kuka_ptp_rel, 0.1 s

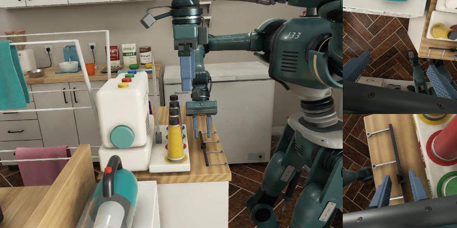R joints 89 32 -109 111 -96 42 -2, 404 2 51, 7 50 -87, 99 -14 0, 34. L joints 133 43 -121 78 -61 97 -167, 501 306 328, 0 0 -100, -26 -96 0, 110. Torso joints 440. Base. Camera 618 960 480, -10 -94 -33, -99 13 -5

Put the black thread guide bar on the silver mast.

R: PTP_REL {A1 -0.36, A2 -0.03, A3 -0.17, A4 -0.13, A5 -0.42, A6 -0.24, A7 0.05}
